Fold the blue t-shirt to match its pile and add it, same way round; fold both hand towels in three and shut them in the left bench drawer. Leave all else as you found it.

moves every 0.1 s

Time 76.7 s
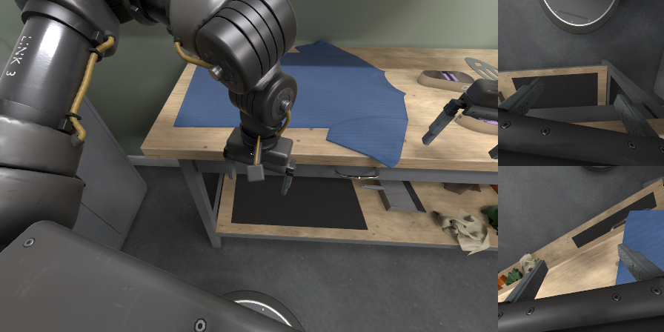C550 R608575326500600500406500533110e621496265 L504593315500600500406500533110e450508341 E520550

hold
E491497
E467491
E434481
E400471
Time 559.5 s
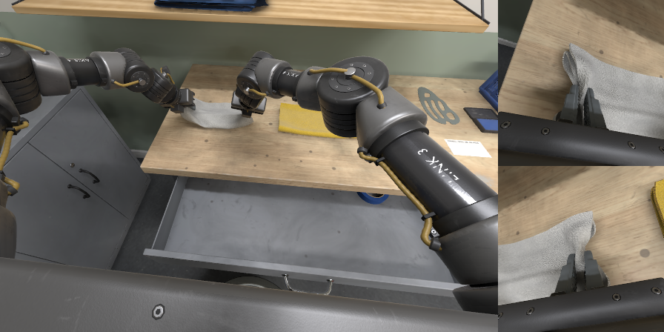C554 R496627406491580559598517492013e543553323 L442627411519580557598483491011e394546327 E506554

R501478487499500500500 L501477487498500500495
R500480485498500500500 L501480484
R500484485 L500484485499501500500
R499489487 L499489488
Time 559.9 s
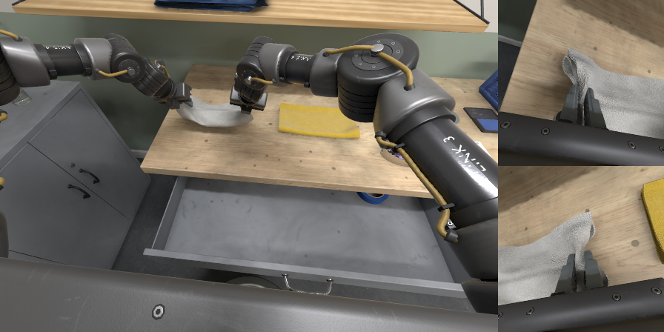C554 R495619400491581558598517491013e548545324 L443619405520581555598482491011e390540325 E506554

R501494493499500500500 L500495493499500501500
Le502494500
L501500500
hold
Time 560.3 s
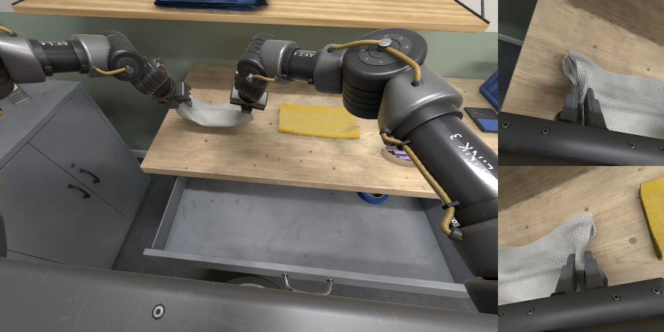C554 R496618399491582557598517491013e549543324 L443618404519582555598483491011e389538324 E506554

hold
hold
hold
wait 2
R500501500
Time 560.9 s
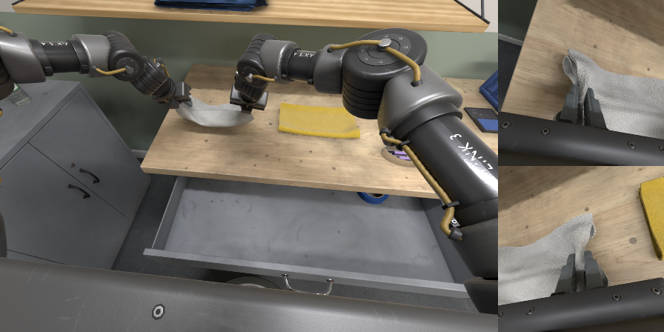C554 R496618399491582557598517491013e549543324 L443618404519582555598483491011e390538324 E506554

hold
hold
hold
R502498492499500500500 L501499492499500500500
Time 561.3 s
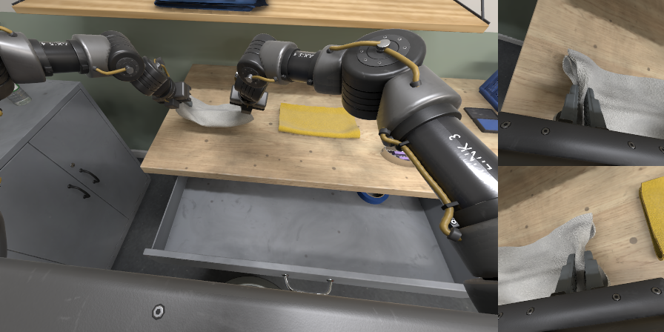C554 R496619399491582557598517491013e549544324 L443619404519582554598483491011e390538324 E506554

R504498483498500500500 L503498482498501500500
R506497472497500500500 L504497472497501500500
R507497464496499501500 L506496464495501500500
R508496461495499501500e522487501 L507497461495501501500
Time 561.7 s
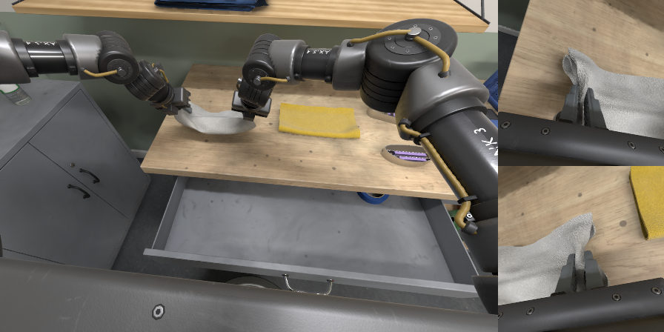C554 R498618387489584553598518492013e557541325 L445617392520584550598482491011e386536322 E506554

R509498460494499500500 L507498460495501501500
R508499461494499500500 L507499461495501501500
R508500461494499500500 L507499462494501501500e497490496
R509500461494500500500 L508500462494501501500e500490498
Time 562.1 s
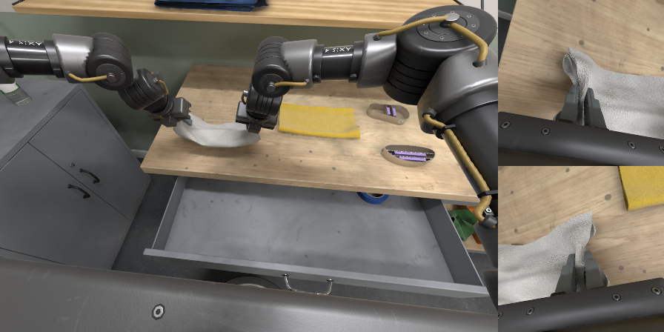C554 R501617371488588547598517492013e565537325 L448617376520588544598482491011e383533320 E506554

R509500461494500500500 L508500461494501501500e500491498
R510500462495499500500 L508500461495501501500e501494499
R510501462495499500500 L508501462495501501500e502494500
R510501461494499500500 L509501461495501501500e504493501
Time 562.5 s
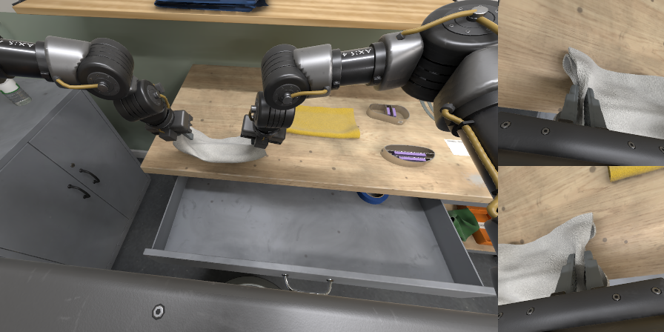C554 R505617355487591540598518492013e571535325 L452617360520591538598482491011e383530319 E506554

R510501461494499500500e509490497 L509502461494501501500e507493503
R511503459494499500500e508484496 L511503459493501501500e509494505
R513505458493499500500e508488497 L511504458493502501500e512495506
R514507458493499500500 L512506458494502501500e515496508
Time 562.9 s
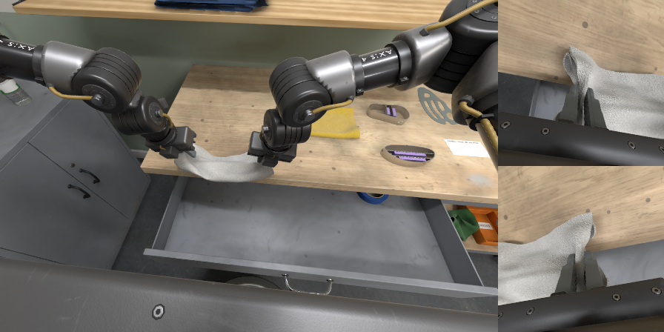C554 R510619338486593533598517492013e575531324 L456619343519594530598482491011e387528321 E506554

R514508458493499500500 L512508459494501501500e516496509
R513510460493499500500 L512510461494501501500
R511512463494499500500 L510511464494501501500
R509513467494499500500 L508512468494502501500
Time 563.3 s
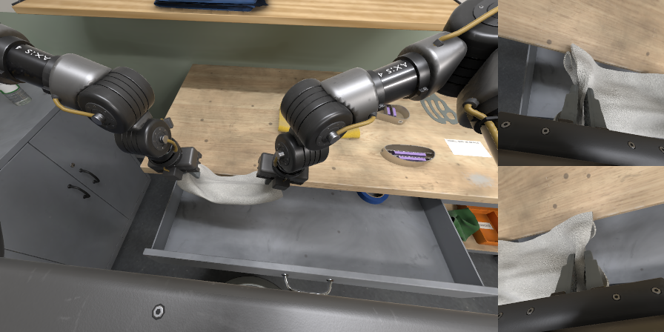C554 R515623322485596525598518492013e578532324 L461623327519596522598483492011e394528325 E506554

R507515471494499500500 L506515471494502501500
R505521475494500500500 L504522475494501500500
R504529478495500500500 L503529478495501500500
R503535482495499500500 L502535482496501501500e511531510
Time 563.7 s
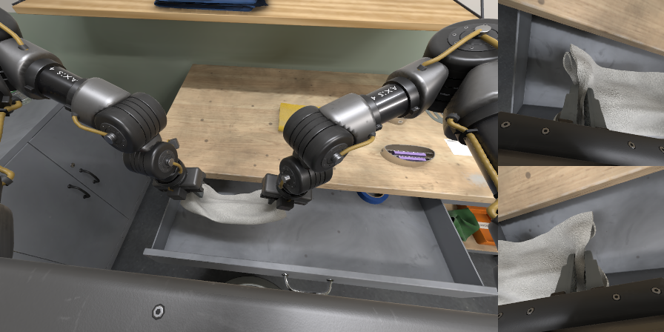C554 R517633312484597517598517491013e578540325 L463632317519597514598482491011e399535329 E506554

R502539486496499500500 L501539486496501501500e507535507
R502540492497499500500 L501541491497501501500e502538504
R500539496 L500540496498501500500e497539500
R500538499499500500500 L499538498499501500500
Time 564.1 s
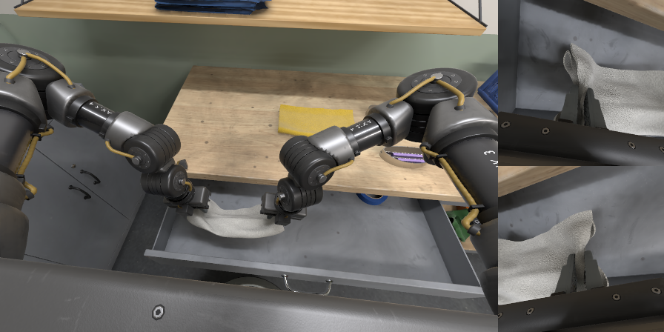C554 R517650309484598513598517491013e579556325 L463650314518598510598482491011e401550331 E506554

R500538498 L498539498499500500500
R501529500499500500500 L499530500499500500500
R501523500 L499524500
R501513501 L499513501
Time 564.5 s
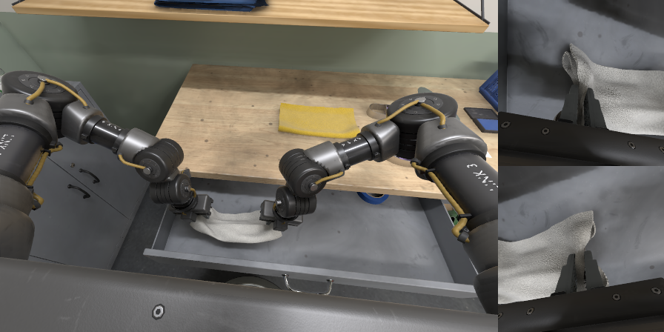C554 R517661308484598511598517491013e580568323 L463660313518598509598482492011e400562329 E506554

hold
hold
hold
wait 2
R501499507502500500500 L500500507502500500500
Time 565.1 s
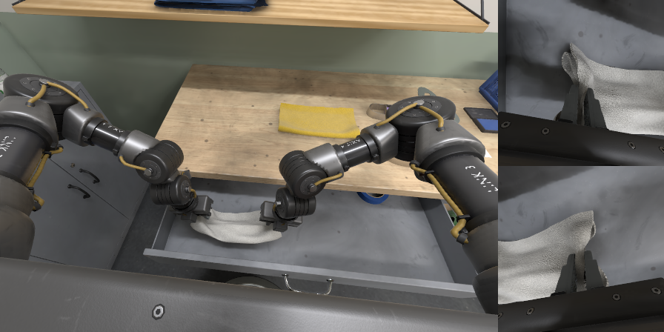C554 R517661309484598512598517491013e581569323 L463661314519598509598482492011e399564329 E506554

R502499514505500500500 L501500513505500500500
R503500519508501499500 L501501518507499500500
R503502519509502499500 L502502519509499500500
R501504513510502499500 L501505514510498499500
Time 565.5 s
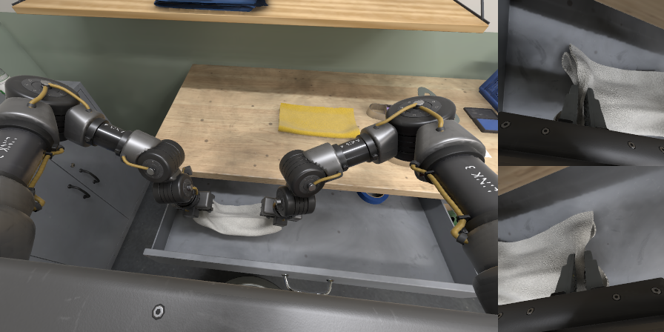C554 R518662315485596522598518491013e581569323 L464661320519596519598482491011e399564329 E506554

R501508506510502499500 L500508506511498499500
R500513500510502498500 L498513500510499499500e501518495
R500516496509501498500 L498517496508499499500
R499517493 L498518493505499500500
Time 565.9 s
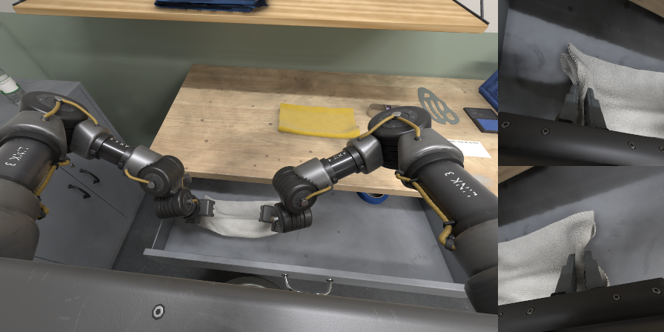C554 R518667315487593535598517492013e575575322 L464667320520593531598482491011e399572327 E506554

R499516490 L498516491
R500514489 L498515490
R500513489 L498514489
R500511490 L498512490
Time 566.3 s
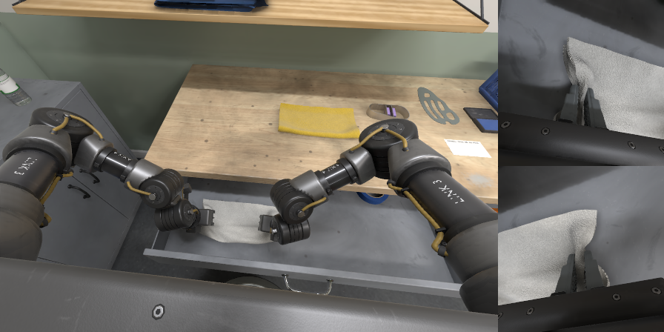C554 R517673311487593535598517492013e573581320 L463673316519593532598482492011e398579324 E506554

R499508493 L499509493
R500505496 L499505496
hold
hold
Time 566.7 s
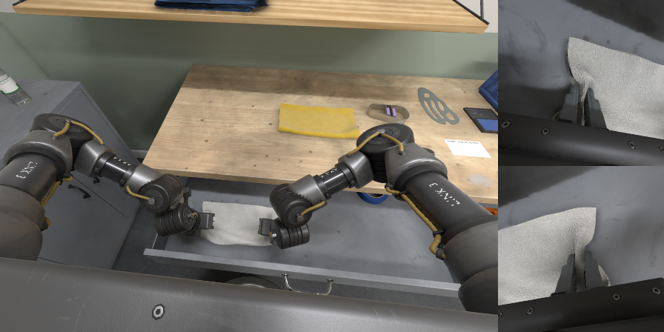C554 R517675309486593535598518492013e573584320 L463675314520592533598482492011e397582323 E506554

hold
R503500500500500500540 L497501500500501500540
R505500499500500500540 L495500500500501500540
R507500499500500499540 L493500500500500501540
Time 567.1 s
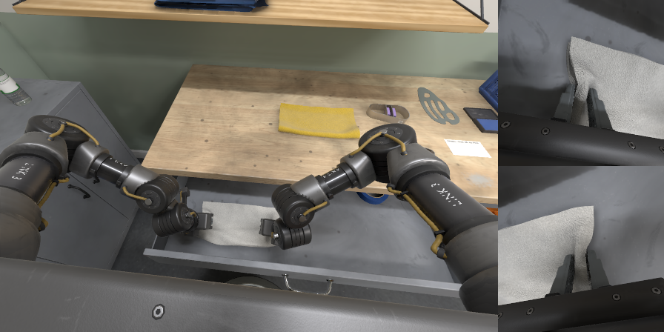C554 R519675309486592536598518492030e574584319 L462674314520592533598482491028e395582322 E506554

R507499500500500499534 L494499501500500501535
R507498500 L495498501
R506498499 L495498501
R506498499 L494498501
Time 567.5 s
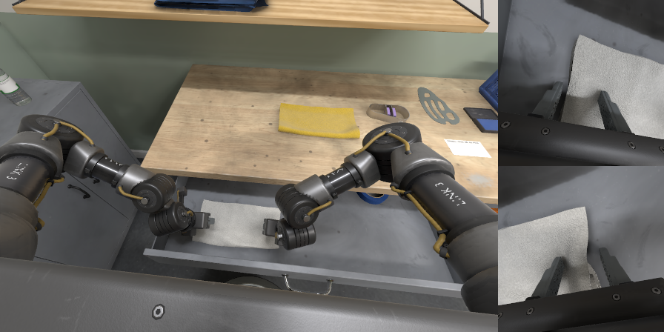C554 R521674309487592536598517492057e576583319 L460674315519593533598483491056e393581321 E506554

R505499499 L494498500
R503499500 L497499500
hold
R501500500
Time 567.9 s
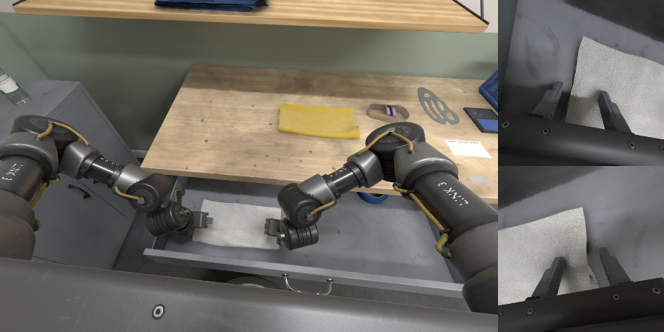C554 R522674309487592536598517492057e578583319 L458674315519593533598483491056e391580320 E506554

hold
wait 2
L499500500
hold
hold
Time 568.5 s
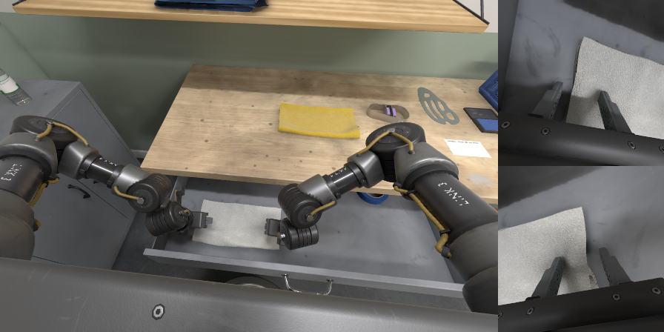C554 R523674309487593536598517492057e578583319 L458674315519593533598483491056e390580320 E506554

hold
hold
R500494499499500500500 L499494499499500500500
R500487498498500500500 L499487498498500500500
R499478498497500501500 L501479498497501500500
